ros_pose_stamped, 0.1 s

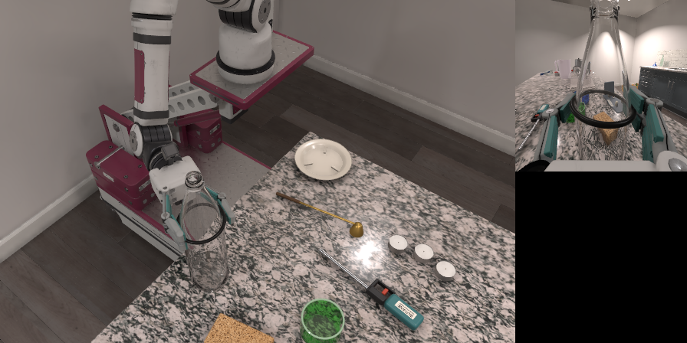R 624 -572 1097, 93 -37 0, -37 -93 -1, 79. Camera 986 -895 1752, -41 54 -74, 79 61 0
pose: {position: {x: 0.6237, y: -0.5721, z: 1.0966}, orientation: {x: 0.695, y: -0.138, z: 0.693, w: 0.130}}
gripper: {position: 0.0791}

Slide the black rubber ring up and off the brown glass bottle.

pose: {position: {x: 0.6239, y: -0.5709, z: 1.0957}, orientation: {x: 0.695, y: -0.138, z: 0.693, w: 0.130}}
gripper: {position: 0.0695}
